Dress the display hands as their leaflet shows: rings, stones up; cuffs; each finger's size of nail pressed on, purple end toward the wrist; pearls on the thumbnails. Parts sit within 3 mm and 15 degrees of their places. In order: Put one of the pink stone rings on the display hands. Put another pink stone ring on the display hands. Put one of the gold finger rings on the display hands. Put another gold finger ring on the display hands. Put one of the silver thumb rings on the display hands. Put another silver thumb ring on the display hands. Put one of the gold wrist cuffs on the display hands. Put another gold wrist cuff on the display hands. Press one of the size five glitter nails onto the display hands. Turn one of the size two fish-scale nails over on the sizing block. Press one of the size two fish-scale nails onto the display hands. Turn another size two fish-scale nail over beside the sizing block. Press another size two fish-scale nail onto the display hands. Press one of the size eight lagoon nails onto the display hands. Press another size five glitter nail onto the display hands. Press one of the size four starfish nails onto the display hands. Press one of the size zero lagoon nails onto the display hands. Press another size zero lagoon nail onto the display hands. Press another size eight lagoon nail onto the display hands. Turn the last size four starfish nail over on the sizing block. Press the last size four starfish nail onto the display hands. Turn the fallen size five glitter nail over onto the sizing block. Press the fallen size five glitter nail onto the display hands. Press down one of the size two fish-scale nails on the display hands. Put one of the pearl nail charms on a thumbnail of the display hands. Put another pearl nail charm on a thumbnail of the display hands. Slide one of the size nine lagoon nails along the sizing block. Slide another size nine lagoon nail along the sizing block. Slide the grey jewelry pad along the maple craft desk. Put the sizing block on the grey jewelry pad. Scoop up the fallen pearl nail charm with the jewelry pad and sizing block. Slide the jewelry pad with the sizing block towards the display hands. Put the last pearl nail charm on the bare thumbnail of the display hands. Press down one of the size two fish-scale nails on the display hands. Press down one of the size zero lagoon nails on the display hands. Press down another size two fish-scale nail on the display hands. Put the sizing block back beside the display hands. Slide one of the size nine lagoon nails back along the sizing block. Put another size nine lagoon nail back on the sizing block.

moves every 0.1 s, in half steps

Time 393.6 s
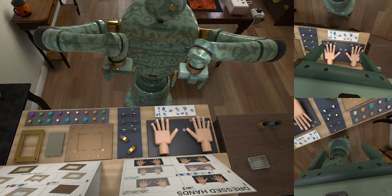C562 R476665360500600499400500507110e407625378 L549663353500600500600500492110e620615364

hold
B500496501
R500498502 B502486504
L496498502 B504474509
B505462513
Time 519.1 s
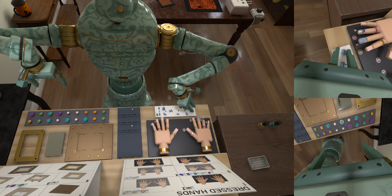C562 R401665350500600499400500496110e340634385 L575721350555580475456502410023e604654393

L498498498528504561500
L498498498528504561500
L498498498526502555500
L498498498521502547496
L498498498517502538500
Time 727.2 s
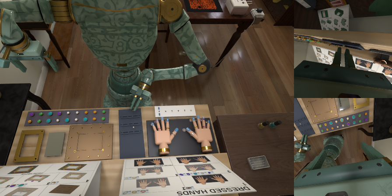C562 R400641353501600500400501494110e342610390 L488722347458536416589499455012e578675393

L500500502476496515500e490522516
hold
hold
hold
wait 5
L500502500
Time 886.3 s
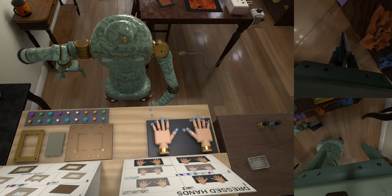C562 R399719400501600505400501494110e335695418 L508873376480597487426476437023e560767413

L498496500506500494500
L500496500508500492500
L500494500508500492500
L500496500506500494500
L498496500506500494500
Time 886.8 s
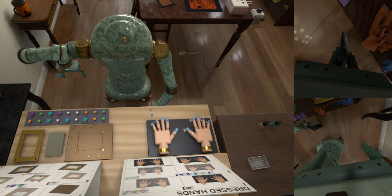C562 R399719400501600505400501494110e335695418 L507872376486599493425485436023e557767411

L500496500508500492500
L500496500508500492500
L500496500506500492500
L500496500506500494500
L498494500506500494500
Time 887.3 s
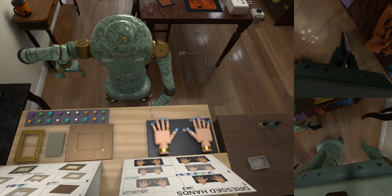C562 R399719400501600505400501494110e335695418 L508872376494600500424495435023e553767408

L498494498506500494500
L496496498
L496496496
L496496498500500500500
L498496496
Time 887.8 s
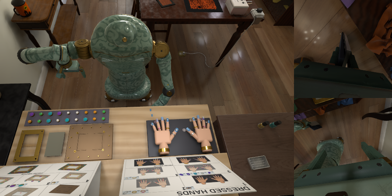C562 R399719400501600505400501494110e335695418 L507872376496600502424499435023e551767407

L498496498
hold
hold
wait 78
L500492500
L500488502
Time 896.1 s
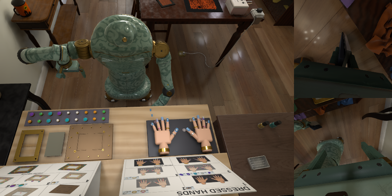C562 R399719400501600505400501494110e335695418 L506871375496600502424499435023e551767407

L502484502
L502484504
L504490510
L504496514500500498500
L506498516
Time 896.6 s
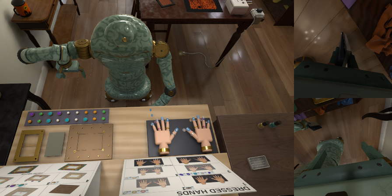C562 R399719400501600505400501494110e335695418 L507869377497600502424499435023e554766407

L506498516
L508498516498500500500
L506498516
L502502512
L500504506
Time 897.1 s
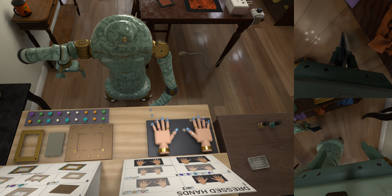C562 R399719400501600505400501494110e335695418 L509869381498600500424499435023e557767409

hold
hold
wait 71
L500500500
hold
L502502502
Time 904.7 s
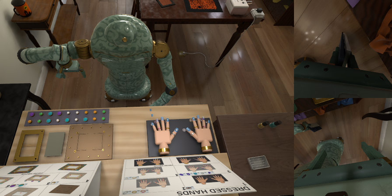C562 R399719400501600505400501494110e335695418 L509870381498600501424499435023e556767410

L502504502
L500504502
hold
L500500500
hold
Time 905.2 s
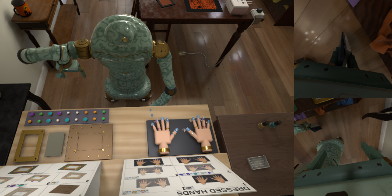C562 R399719400501600505400501494110e335695418 L509872381498600501424499435023e555767410

L500500500
L500500500
L500500500
L500502500500500500500
hold
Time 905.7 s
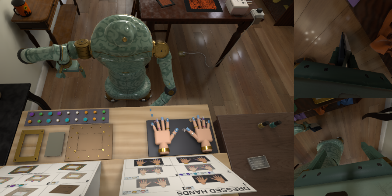C562 R399719400501600505400501494110e335695418 L509872381498600501424499435023e554768410

hold
hold
hold
hold
hold
hold
hold
hold
hold
hold
hold
L502502502500500500507
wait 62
L500502500
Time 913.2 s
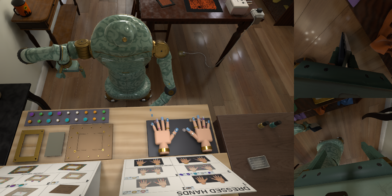C562 R399719400501600505400501494110e335695418 L509872381498600501424499435024e554768410

hold
L500500498
hold
L498502498
L496502498
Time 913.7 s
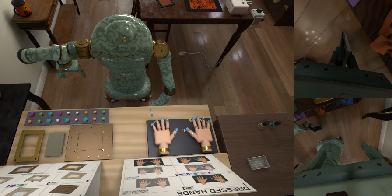C562 R399719400501600505400501494110e335695418 L509872381499600501424500435024e554768410

L496502496
L496502496
L496502496
L496502496
L496500496
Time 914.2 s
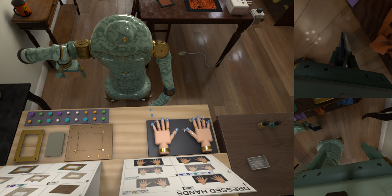C562 R399719400501600505400501494110e335695418 L508872380499600502424500435024e552768409

hold
L498500498
L498500498
hold
L498500498
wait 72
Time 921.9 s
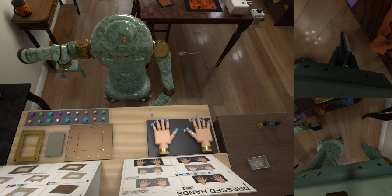C562 R399719400501600505400501494110e335695418 L507872380499600502424500435024e552768409

L498502498
hold
L498504498
hold
L500506500
